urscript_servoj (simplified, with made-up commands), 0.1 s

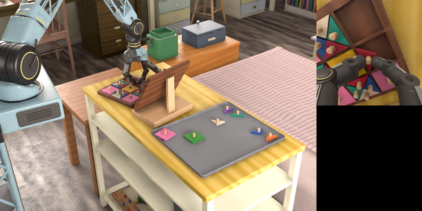R joints -42 52 -13 100 21 30 22, 623 367 44, 1 0 -100, 100 -10 1, 8, tips 0 -18 176, 30 126 156, 0 13 179, -30 126 156. Torso joints 574. Base. Camera -34 -1352 983, 35 79 -51, 90 -43 -4
servoj([-0.7402, 0.9001, -0.2263, 1.7485, 0.3617, 0.5300, 0.3801])
rq_move(242)
set_thumb([0.000, -0.018, 0.176])
set_index([0.030, 0.126, 0.156])
set_middle([0.000, 0.013, 0.179])
set_ring([-0.030, 0.126, 0.156])
set_torso([0.574])
set_base([0.000, 0.000, 0.0000])

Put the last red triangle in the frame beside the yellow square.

rq_move(212)
set_thumb([0.000, -0.030, 0.175])
set_index([0.030, 0.128, 0.154])
set_middle([0.000, 0.019, 0.178])
set_ring([-0.030, 0.128, 0.153])
set_base([0.000, 0.000, 0.0001])
